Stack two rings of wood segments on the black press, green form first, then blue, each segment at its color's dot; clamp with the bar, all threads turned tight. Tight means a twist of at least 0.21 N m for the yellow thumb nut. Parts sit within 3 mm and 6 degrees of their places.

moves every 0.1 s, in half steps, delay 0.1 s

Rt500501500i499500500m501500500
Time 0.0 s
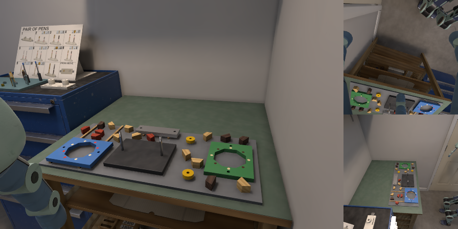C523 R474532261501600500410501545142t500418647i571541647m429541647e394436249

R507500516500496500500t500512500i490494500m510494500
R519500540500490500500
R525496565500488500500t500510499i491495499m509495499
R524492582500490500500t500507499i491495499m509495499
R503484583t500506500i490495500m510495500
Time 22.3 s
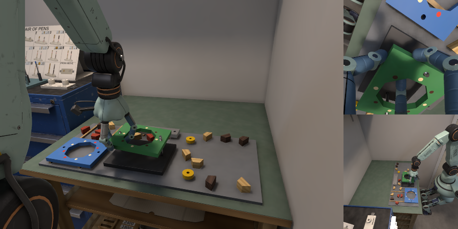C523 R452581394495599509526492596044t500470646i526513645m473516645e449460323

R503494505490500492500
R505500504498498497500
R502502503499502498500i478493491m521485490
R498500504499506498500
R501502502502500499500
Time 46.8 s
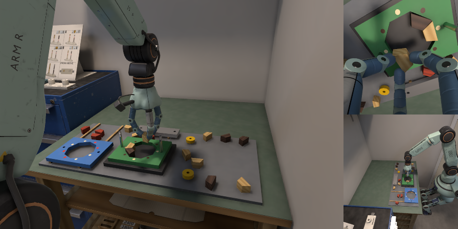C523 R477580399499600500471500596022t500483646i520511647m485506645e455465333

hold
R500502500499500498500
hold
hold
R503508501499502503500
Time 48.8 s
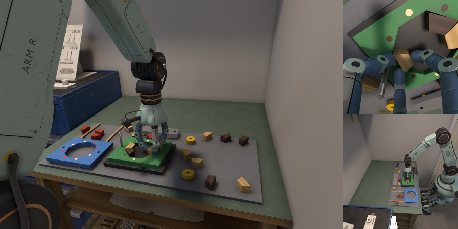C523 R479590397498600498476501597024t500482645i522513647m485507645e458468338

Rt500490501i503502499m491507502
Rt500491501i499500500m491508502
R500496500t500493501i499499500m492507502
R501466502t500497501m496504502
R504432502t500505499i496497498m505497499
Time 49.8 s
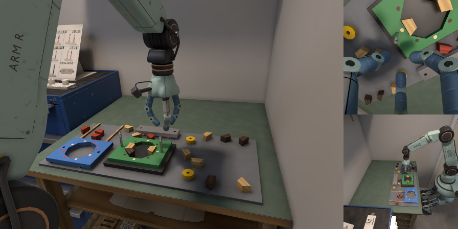C523 R492570401499600499485501599032t500475647i521512646m479512646e458465332

R624512545501522497500t500502500i498499500m502499500
R624522545501520497500t500504499i496498499m504498499
R623532543501518497500
R620546542502516496500t500499501i502501501m498501501
R608554539502516496500
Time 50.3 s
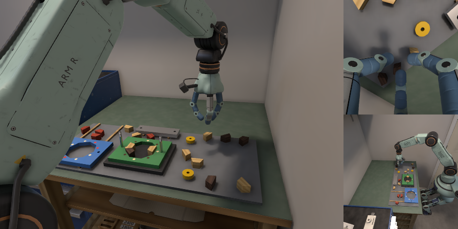C523 R526575413499600499504501600023t500480645i516510645m484510645e476480348

R582560529502512496500
R548558518
R523536509502502499500
R507514503502502499500
hold
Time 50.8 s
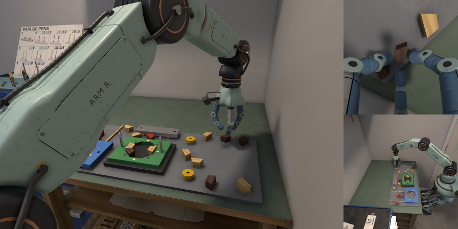C523 R542587419499600500511500599029t500478647i520511646m481511646e489497356

hold
R499512503
R501526504
R502528503
R501522502t500505500i497498500m504498500
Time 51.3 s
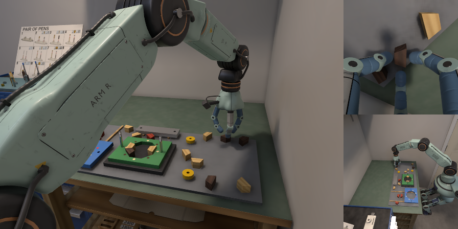C523 R542591419500600500512500599029t500478647i520511646m481511646e489498357

R500514500
R500508500t500505500i497498500m504498500
Rt500501500i501500500m504498500
Rt500503499i497498499m503498499
Rt500505497i494497497m504497497
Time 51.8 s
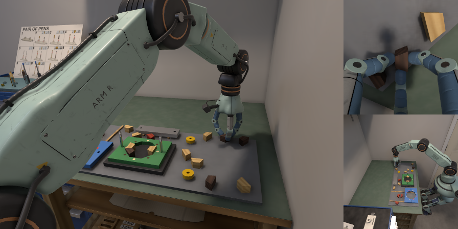C523 R542593420500600500512500599022t500482647i518511647m484509647e489500358

Rt500505498m503498498
R499496498t500505498i494496497m504498498
R497468499t500503499i496495498m502500500
R489436498i497495499
R452426493
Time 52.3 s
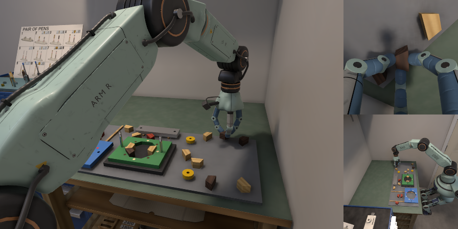C523 R541589419500600500512500599019t500483646i517511646m486508646e489498357

R412434487500502500500
R387450482i496495498
R376464480498502501500i495495497
R369476480t500504499
R367486481m502499499
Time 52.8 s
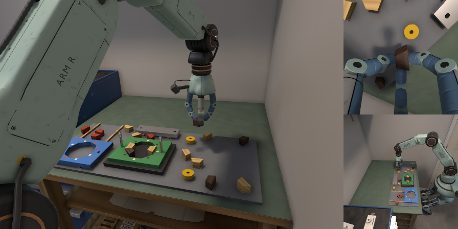C523 R514574415501600501513499599019t500483646i517510646m486508646e473480348

R368494480498498501500t500505498
R368500480498496501500m502500499
R370512481497496502500
R375524482497494502500
R405538487499494503500
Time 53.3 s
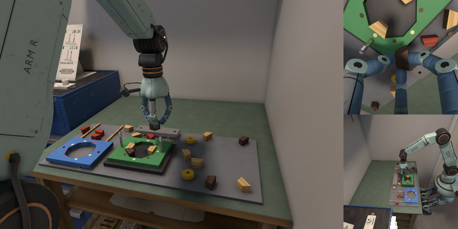C523 R479575410501600499510501599019t500483646i517510646m487509646e457469339

R440544490
R472532495
Rt500503499i496495498m500501500
hold
hold
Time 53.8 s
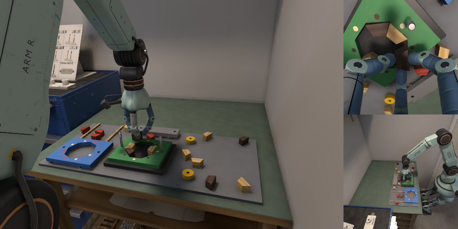C523 R467582408500600499508501600019t500483647i517510646m486509646e453468340

R501506502498506504500
R503512501497512507500
R498516497499510506500
R493516493
R494514494
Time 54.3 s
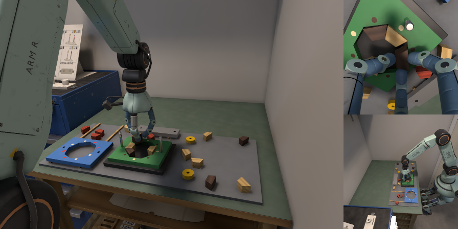C523 R467585408496600498514502599020t500483647i517510646m486509646e454469341

R497512499
R497510502
R495508503
R497512502m500499500
R498516501
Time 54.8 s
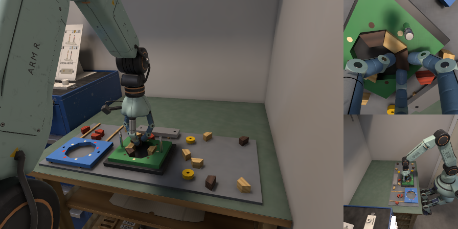C523 R466588408496600498514502599020t500483647i517510646m486509646e454470342

R500512500
Ri495496498m502498499
hold
hold
Rt500502499i498498499m501500500
Rt500501500i500499500m500501500
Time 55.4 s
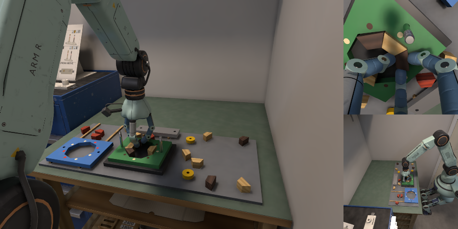C523 R466589408496600499514502599019t500483647i517510646m486508646e454471344

Rt500498500i502501500m498502500
Rt500496500i504502500m496502500
Rm496502500
hold
Rt500499500i503502501
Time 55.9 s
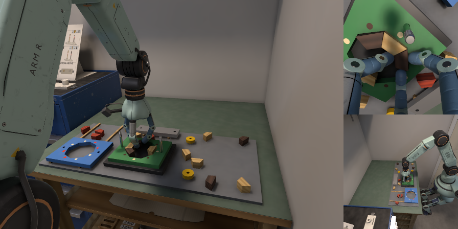C523 R466590408496600499514502599025t500479647i519511645m483510646e454471344

Ri503502501
R508486502500502500500i503502501
R521462503499506498500i503502501
R548450504499514498500t500499500i499499501
R585454505499524498500m499500501
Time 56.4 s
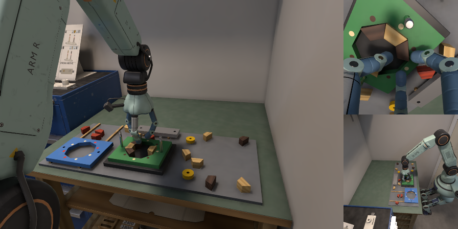C523 R469584408497600498518502598030t500478647i522513646m482511646e455470342

R611464508499530498500i498499500
R619476509501532497500
R619486509501532497500m499500500
R622492510501532497500
R624496509501530497500
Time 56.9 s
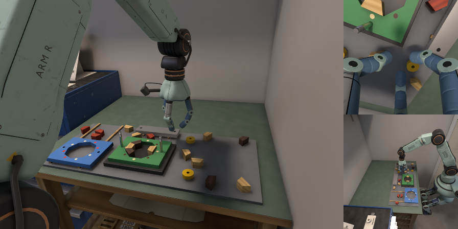C523 R500577410497600499545502589030t500477647i520512647m481511647e464472343

R624500509499528496500
R621506508499526496500
R621512508501524497500
R621518508501524497500
R619528509501524497500
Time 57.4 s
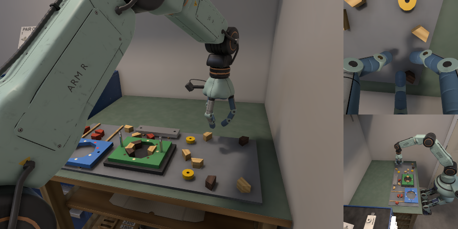C523 R534578412498600499566502575030t500477647i520512647m480511647e480484349

R599538508502520496500
R568544505502512496500
R537536504501506497500
R514518503
hold
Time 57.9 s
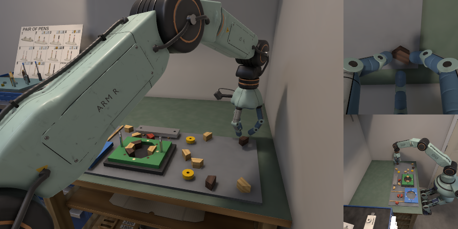C523 R554587414500600499576501566030t500477647i520512647m480511647e495501354

hold
hold
R501516502500502500500
R503528501
R502530499502502499500
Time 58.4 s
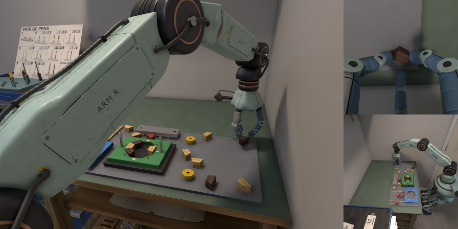C523 R554589414500600500576500565030t500477647i520512647m480511647e495502355

R500524500t500506500i496497500m504498500
R500514500500500500500
R500506500t500506500i496497500m504498500
R500502500i495497500m505498500
Rt500503498i495498498m504498498
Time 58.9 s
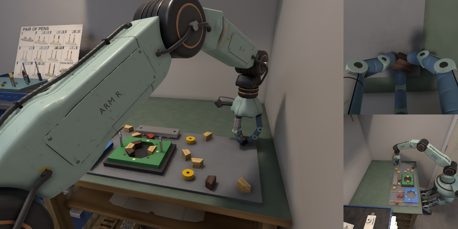C523 R554594414500600500576500565021t500483647i517509647m483510647e496503355

Rt500504498i494498497m506497497
Rt500504498
R500494500
R499468498
R492440498
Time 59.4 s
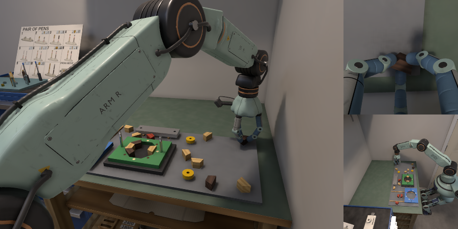C523 R554592414500600500576500565019t500484646i516508646m484509647e496503355

R463428491500506500500
R432428481500512500500
R408436475500514500500
R393446470498516501500
R388458469499516503500
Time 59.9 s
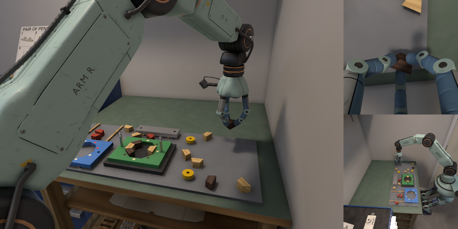C523 R538574409501600501582499558019t500484646i516508646m484509647e484486349

R385464469499514503500
R382470468498514501500
R382478468498514501500
R382486468499512503500
R381492466498510504500
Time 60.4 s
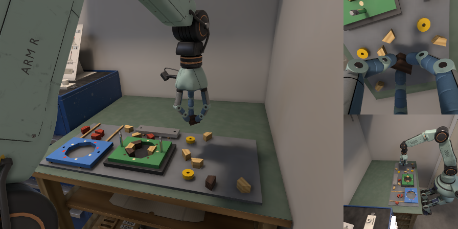C523 R506566401501600501589499546019t500484646i516508646m484509647e464468335

R381502466497508502500
R382518468498508501500
R396542471t500502499i494500498m506497497
R411562475499502503500
R445568486499502503500
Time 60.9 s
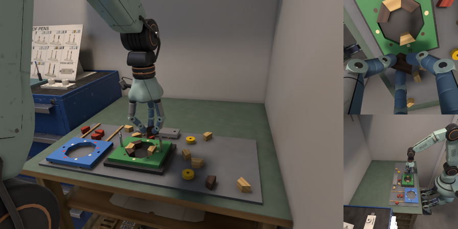C523 R476572392501600501592499540019t500484646i516509646m484509647e452461324

R477564494
R493538497
R499512498
hold
hold
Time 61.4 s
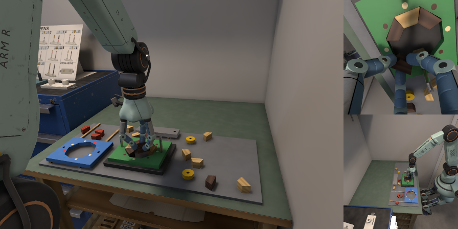C523 R470583391500600501592500540019t500484646i515509646m483509646e452462328

R501504502500496500500
R499510503501492497500
R503514505
R506516506
R506514506
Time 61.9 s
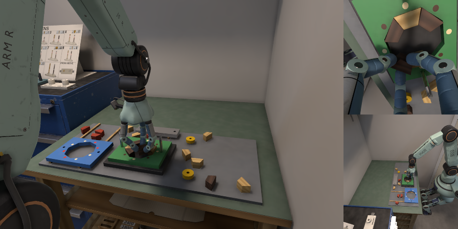C523 R471585391501600501590499543019t500484646i515509646m483509646e453463329

R502510503
R502508499
R504508495
R504512495
R502516499
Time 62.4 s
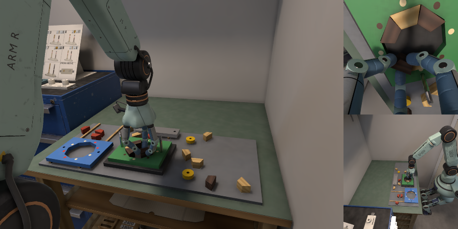C523 R472588391501600501590499543019t500484646i515509646m483509646e454464331

R500512500
hold
Ri495498498m507499498
hold
Rt500501499i496499498m505499498
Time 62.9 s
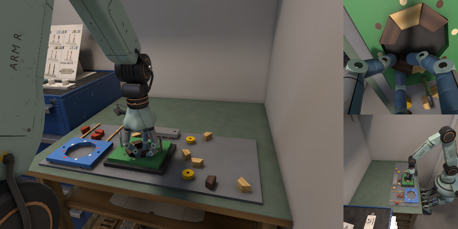C523 R472589391501600501590499543019t500484646i516509646m484509646e454465333

Rt500501500i499500500m502499500
Rt500499500i501501500m499500500
Rt500497500i502502500m497502500
Rt500496500i503502500m496502500
Ri502502500
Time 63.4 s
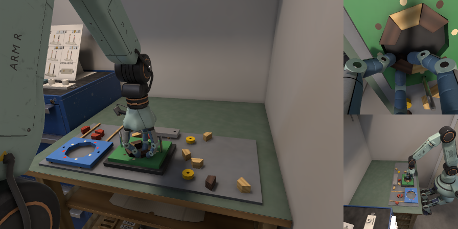C523 R472590391501600501590499543023t500482646i518510647m483509645e454465333

Rt500498500m496502501
Rm496502501
R500496500m496502501
R505470497t500498500
R516440492500504500500t500497500m500500501
R542424477500512500500
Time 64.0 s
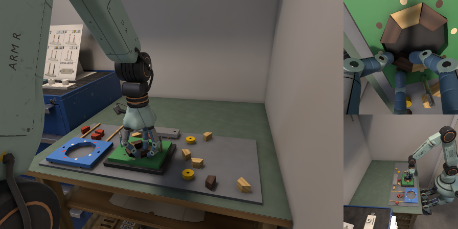C523 R472587391501600501590499543029t500479646i520512647m479512646e454464331

R570428460498518501500
R591452449498522501500m501500500
R601478442498524501500
R604504440497526499500
R604522440499526498500
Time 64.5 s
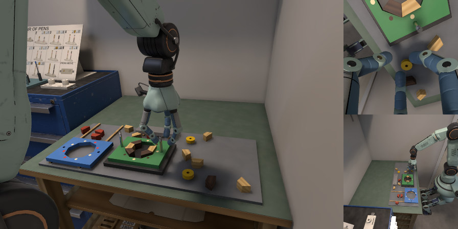C523 R492572380499600501596500527030t500477646i520512647m480511647e453460320

R599540443499524498500
R591556446499522498500
R566562463499516498500
R539558479499510498500
R515536490
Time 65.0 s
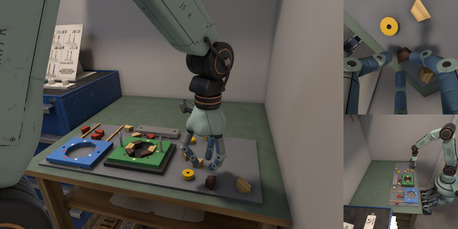C523 R516583366499600501600501506030t500477646i520512647m480512647e465464325

hold
R500502500499500498500
hold
R500500500
R500502500
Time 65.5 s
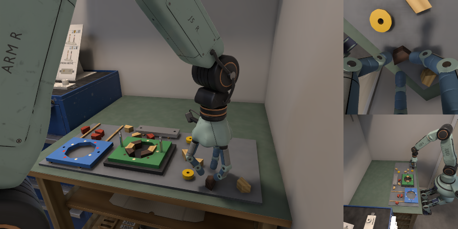C523 R518588364500600500600500504030t500477646i520512647m480512647e468465327

R503512501500502500500
R505522504
R504524502500502500500
R500522500t500504501i495497500m504498500
R500514500
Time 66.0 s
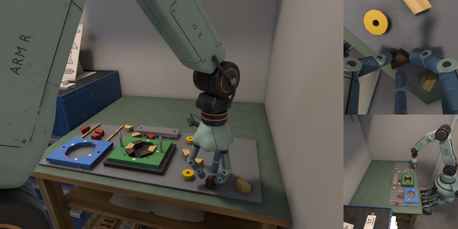C523 R519592365500600500600500503030t500477646i520512647m480512647e470467329

R500506500t500505500m504498500
R500502500t500505500i496498500m505497500
Rt500503498i497498498m503498498
Rt500504498i495497497m505497497
hold
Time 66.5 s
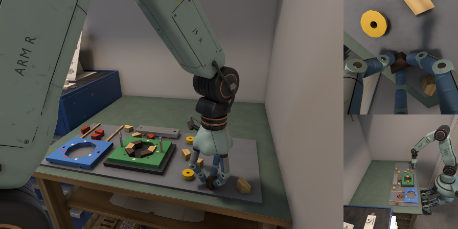C523 R519594365500600500600500503021t500482647i515509647m483510647e471468330

R500494500m504496498
R498466501i498499499
R494436506500496500500
R472422526500480500500t500503499i499500500m503496498
R449418549500464500500
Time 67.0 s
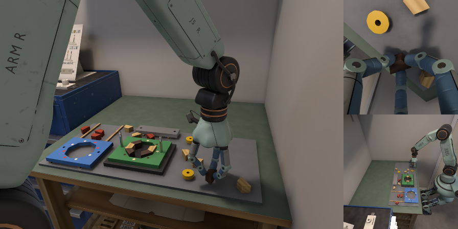C523 R519586365500600500600500504019t500482646i513508645m484510646e467465327

R432430564498452501500i498500500m504496498
R422446571498448501500t500504498i497500499m504495498
R420460578498444501500i497499499
R418472579498442501500
R415488581499442503500m505495497
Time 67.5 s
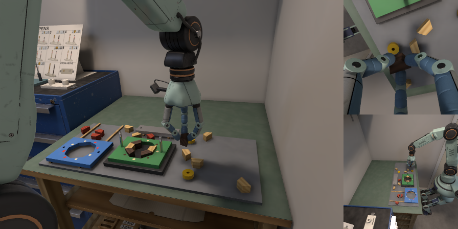C523 R500569383501600499589500546019t500482646i513508646m483510646e456461323

R415504578499444503500
R420530575499450503500
R429556567499456503500
R453568546502470503500
R478566522502486503500
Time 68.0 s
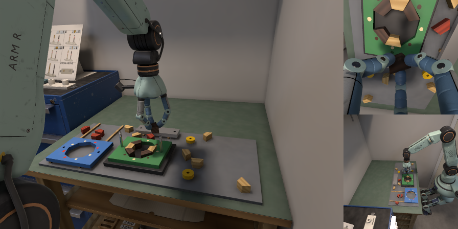C523 R478573403501600497556501583019t500482646i513508646m484509646e455465334

R492542506501496502500
hold
Ri500501500m503495498
R502500499t500503499m503496498
hold
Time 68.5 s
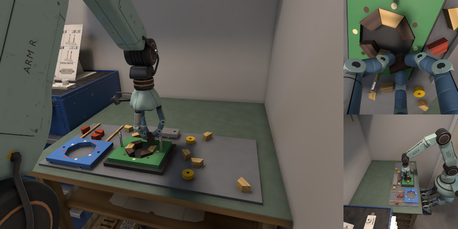C523 R475582406500600498550502586019t500482646i513508646m484509646e456468339

Rm504496498
R499502503500494500500
R499506506500482500500
R499508506500482500500
R498508501
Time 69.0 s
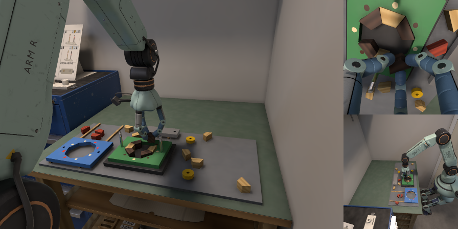C523 R475583406500600498545501589020t500482646i513509646m483509646e456469340

R499510496499498498500
R503514491
R503516491
R503512493
R502510499
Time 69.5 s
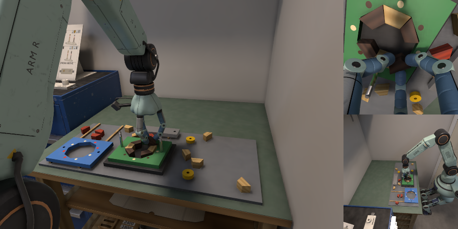C523 R475586405501600498541502591020t500482646i513509646m483509646e456470341

R504508502
R506510501
R503514501
R500514500
R500508500
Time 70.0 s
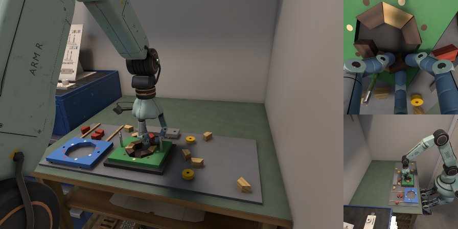C523 R476589405501600498542502591020t500481646i513509646m483509646e457471343

hold
Ri500499500
Rt500505498i499498499m504496498
Rt500502499i500499500m502498499
Rt500499500i500501500m500500501
Rt500498500i502502500m498501500
Rt500497500i503503500m497502500
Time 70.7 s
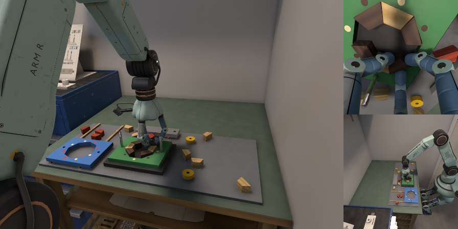C523 R476590405501600498542501591021t500480647i514508646m484509646e457471343

hold
Rm497502501
R503486498m496502501
R507456496499502503500
R523432484501508502500t500496500i506503501m495503501
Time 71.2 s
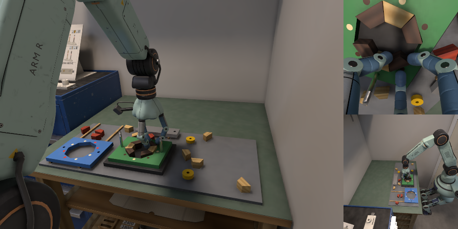C523 R477587405501600498542502591027t500478647i517511646m481511646e457470342

R550424467500518500500
R572436449500526500500t500496500
R585456440500532500500i503501500
R594476435499534498500
R597490433499536498500
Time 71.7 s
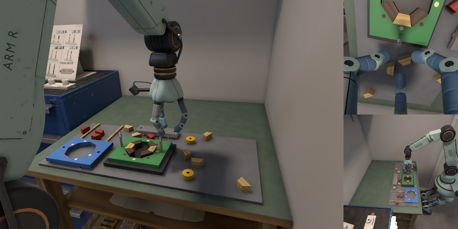C523 R494571393500600499560501580037t500473647i523513647m477513646e457464330

R597502433499536498500
R595510434501536497500
R597520433501536497500
R595528434499536498500
R592536436499534498500
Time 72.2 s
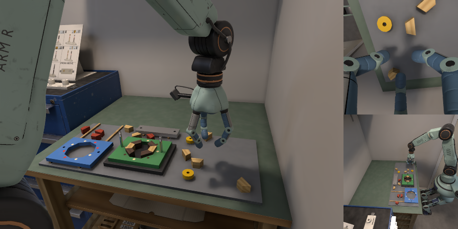C523 R520573374500600500584500555038t500473647i523514647m477513646e464464326

R590546437499532498500
R574552448499526498500
R549554465499518498500
R527542482501510497500
R510520493
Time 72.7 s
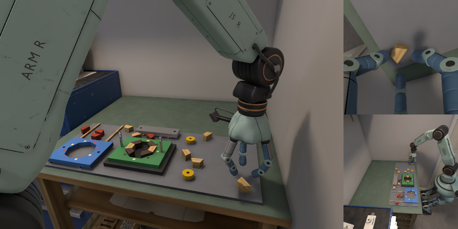C523 R539586361499600500594501533038t500473647i523514647m477513646e478470328

hold
hold
hold
R499516498
R499528498500498500500
